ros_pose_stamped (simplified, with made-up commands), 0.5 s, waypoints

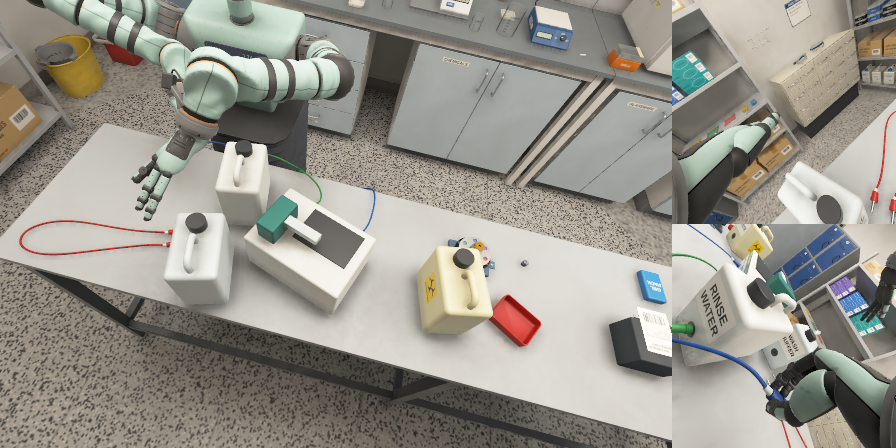R 403 -30 162, 23 -9 -97, 81 57 14, 10, tips 13 26 104, 21 48 106, 5 50 104. L 648 102 341, -3 -25 -97, -99 13 0, 25, tips 47 -87 62, 23 -121 81, 4 -129 86. Base. Camera 976 422 853, -53 -3 -85, -22 97 11
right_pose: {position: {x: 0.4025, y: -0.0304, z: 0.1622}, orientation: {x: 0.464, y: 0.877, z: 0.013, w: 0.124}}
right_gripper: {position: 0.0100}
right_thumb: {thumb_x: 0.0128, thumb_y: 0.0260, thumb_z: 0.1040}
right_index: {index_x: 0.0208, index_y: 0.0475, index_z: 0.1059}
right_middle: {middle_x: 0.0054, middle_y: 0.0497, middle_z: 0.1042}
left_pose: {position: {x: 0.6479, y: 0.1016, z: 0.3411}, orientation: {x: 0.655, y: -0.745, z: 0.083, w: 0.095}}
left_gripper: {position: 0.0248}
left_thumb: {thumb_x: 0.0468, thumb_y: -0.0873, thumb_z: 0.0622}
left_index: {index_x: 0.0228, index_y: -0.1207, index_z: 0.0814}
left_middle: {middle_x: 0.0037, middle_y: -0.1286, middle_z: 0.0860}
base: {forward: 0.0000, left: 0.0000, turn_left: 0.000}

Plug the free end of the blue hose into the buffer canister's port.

right_pose: {position: {x: 0.4016, y: -0.0291, z: 0.1627}, orientation: {x: 0.464, y: 0.877, z: 0.013, w: 0.125}}
right_gripper: {position: 0.0000}
right_thumb: {thumb_x: 0.0151, thumb_y: 0.0390, thumb_z: 0.1000}
right_index: {index_x: 0.0188, index_y: 0.0396, index_z: 0.1029}
right_middle: {middle_x: 0.0054, middle_y: 0.0446, middle_z: 0.1025}
left_pose: {position: {x: 0.6466, y: 0.1030, z: 0.3416}, orientation: {x: 0.655, y: -0.745, z: 0.084, w: 0.095}}
left_gripper: {position: 0.0246}
left_thumb: {thumb_x: 0.0460, thumb_y: -0.0872, thumb_z: 0.0622}
left_index: {index_x: 0.0231, index_y: -0.1202, index_z: 0.0820}
left_middle: {middle_x: 0.0042, middle_y: -0.1278, middle_z: 0.0867}
base: {forward: -0.0009, left: 0.0002, turn_left: 0.000}
